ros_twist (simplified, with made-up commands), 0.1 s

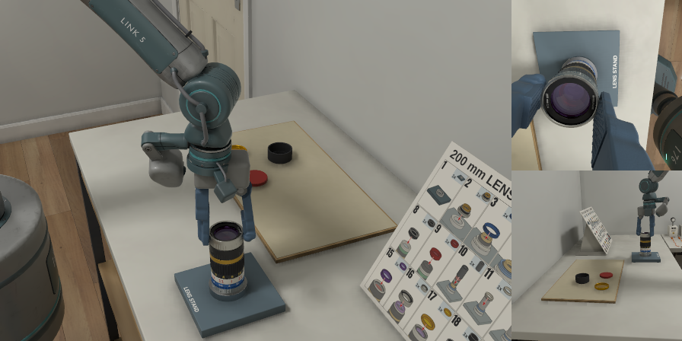R 412 -281 140, -5 2 -100, -95 31 6, 55. Base. Camera 172 -1038 757, 33 78 -53, 92 -40 0

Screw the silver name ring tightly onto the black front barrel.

twist: {linear: {x: 0.009, y: 0.026, z: -0.009}, angular: {x: 0.00, y: -0.05, z: -1.03}}
gripper: {position: 0.042}
cmd_vel: {linear: {x: 0.000, y: 0.000}, angular: {z: 0.00}}
